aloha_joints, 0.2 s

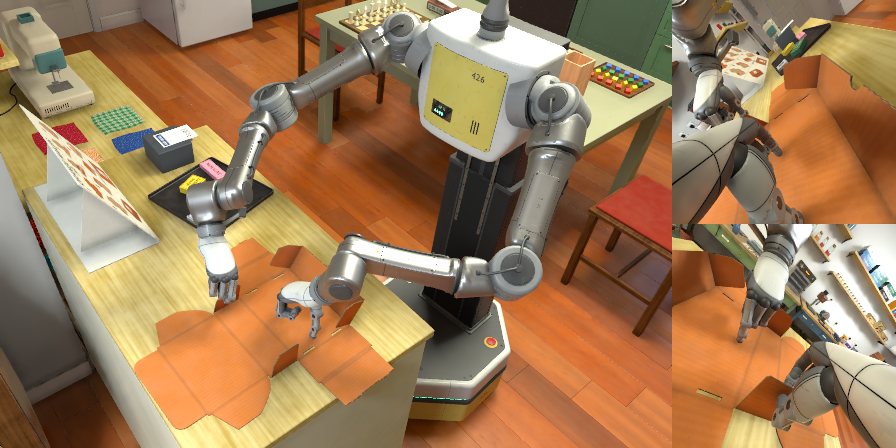R joints 60 33 -57 67 86 -47 -44, 787 -100 51, 19 3 -98, 29 95 9, 0, tips 19 43 120, 19 61 122, 7 48 70, -11 46 62. L joints 49 31 -55 88 64 -54 -25, 688 47 17, 15 3 -99, -25 97 -1, 55, tips 11 -2 133, 14 -98 135, 7 -47 79, -11 -44 70. Torso joints 789. Camera 1231 710 1096, -52 -53 -67, -74 68 4
[0.856, 0.547, -0.952, 1.528, 1.113, -0.946, -0.428, 0.53, 0.011, -0.002, 0.133, 0.014, -0.098, 0.135, 0.007, -0.047, 0.079, -0.011, -0.044, 0.070, 1.050, 0.568, -0.996, 1.161, 1.507, -0.825, -0.764, 0.00, 0.019, 0.043, 0.120, 0.019, 0.061, 0.122, 0.007, 0.048, 0.070, -0.011, 0.046, 0.062, 0.789]

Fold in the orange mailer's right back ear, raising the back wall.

[0.848, 0.533, -0.964, 1.490, 1.124, -0.937, -0.452, 0.51, 0.011, -0.004, 0.134, 0.017, -0.098, 0.136, 0.007, -0.047, 0.079, -0.011, -0.044, 0.070, 1.043, 0.576, -0.991, 1.180, 1.513, -0.826, -0.766, 0.01, 0.019, 0.053, 0.117, 0.021, 0.050, 0.117, 0.007, 0.048, 0.069, -0.011, 0.046, 0.062, 0.788]
